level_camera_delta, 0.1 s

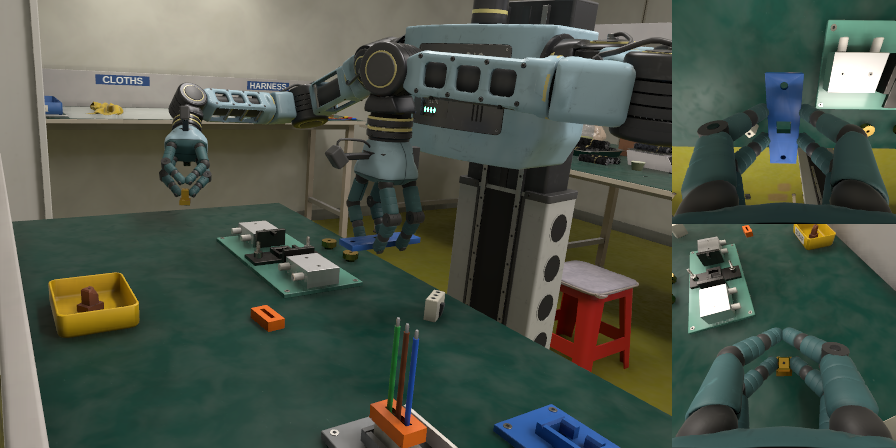R -274 238 1083, 16 63 -76, -98 0 -20, 0, tips 19 -8 131, 19 5 131, -19 13 131, -19 -14 131. L 75 222 756, 0 100 0, -51 0 86, 28, tips 18 22 131, 19 -22 131, -19 -22 131, -19 22 130. Base. Camera 319, 2 27 96, 100 -6 0

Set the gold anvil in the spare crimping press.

R504496497500499500500t500501500i500496498m500496499r500504498 L500499500500500500485t500485495i500526489m500524490r500477491 B500500500
